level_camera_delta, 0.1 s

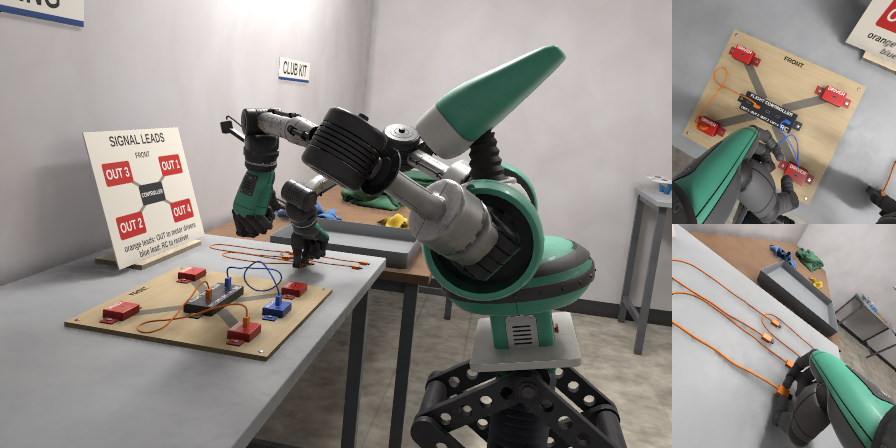R -50 417 1592, -2 100 2, 30 -1 95, 2, tips 18 34 106, 18 58 107, 6 44 63, -10 41 57, -22 41 51. L -118 267 1335, 40 69 60, 52 -71 47, 12, tips 18 -28 106, 18 -66 108, 6 -44 74, -10 -40 66, -22 -39 59. Base. Camera 419, 1 19 98, 100 -8 0

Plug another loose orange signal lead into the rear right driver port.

R497481494500495503498t500507497i501494497m500501499r500501500l500500500 L501500500499500500501t500501500i500500500m500500500r500500500l500499500 B500500500
